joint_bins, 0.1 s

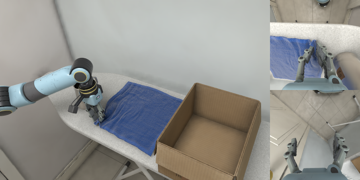R joints 30 0 86 0 -115 0, 516 -241 925, 0 0 -100, 0 100 0, 104. L joints 6 33 107 37 -106 54, 400 383 903, 6 -4 -100, -69 72 -7, 7. Torso joints 530. Camera 463 -265 1568, 11 75 -65, 97 -21 -9

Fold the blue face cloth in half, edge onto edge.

128 128 128 128 128 128 255 132 128 135 130 124 133 12 128
